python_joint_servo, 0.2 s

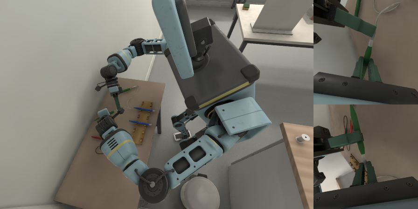R joints 97 44 -68 103 106 -61 -142, 509 -79 65, -2 74 -67, 17 -66 -74, 8. L joints 114 25 -91 90 96 -39 75, 579 -48 60, 19 -72 -67, -18 65 -74, 14. Torso joints 358. Base. Camera 367 399 750, -10 -54 -84, -97 23 -4
right.servo_j([1.694, 0.773, -1.187, 1.799, 1.850, -1.064, -2.479])
right.gripper.move(0.008)
left.servo_j([1.990, 0.439, -1.589, 1.572, 1.674, -0.687, 1.302])
left.gripper.move(0.014)
torso.move(0.358)
base.move(0.000, 0.000, 0.000)

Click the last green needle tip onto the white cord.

right.servo_j([1.689, 0.773, -1.183, 1.799, 1.850, -1.058, -2.485])
right.gripper.move(0.000)
left.servo_j([1.985, 0.438, -1.587, 1.572, 1.679, -0.689, 1.289])
left.gripper.move(0.000)
